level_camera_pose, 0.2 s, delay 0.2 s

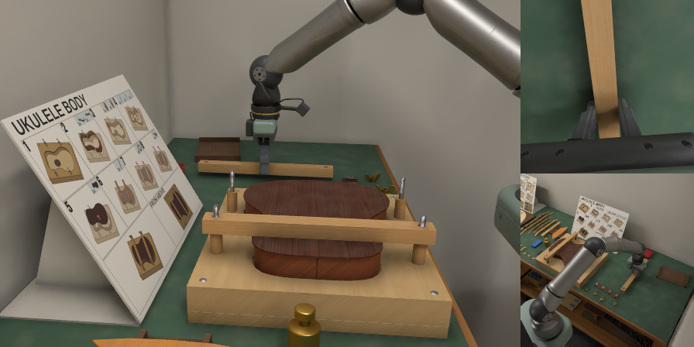R 17 372 1206, 0 100 0, -10 0 -99, 27. Base. Camera 398, 0 31 95, 100 -1 0
R504593551500600500490500401027 B500500500

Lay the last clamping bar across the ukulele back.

R507576540500600500490500401000
